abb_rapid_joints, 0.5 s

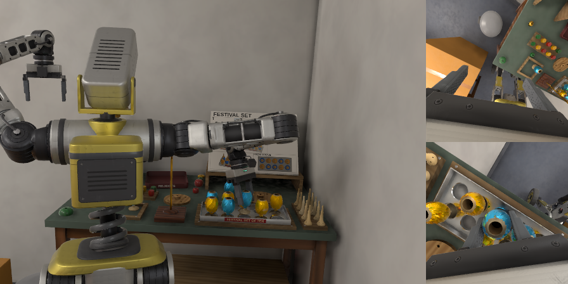R joints 63 114 -84 129 -97 88 -11, 160 -479 84, -29 -15 -94, -47 88 0, 47. L joints 139 37 -109 78 -54 110 -140, 430 223 423, 0 0 -100, -2 -100 0, 110. Torso joints 383. Base. Camera -972 -19 547, 94 -27 -20, -27 -96 4
T_ROB_R: MoveAbsJ [63.4,114.4,-84.1,129.0,-97.2,87.8,-11.2], vmax, fine, tool0;
T_ROB_R: g_MoveTo 47.2;
T_ROB_L: MoveAbsJ [139.5,36.7,-109.1,77.8,-54.2,109.8,-140.1], vmax, fine, tool0;
T_ROB_L: g_MoveTo 110.0;
Set_torso [383.2];
Set_base [0.0,0.0,0.0];

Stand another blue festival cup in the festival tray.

T_ROB_R: MoveAbsJ [61.9,112.6,-86.8,127.9,-99.4,84.4,-9.9], vmax, fine, tool0;
T_ROB_R: g_MoveTo 42.1;
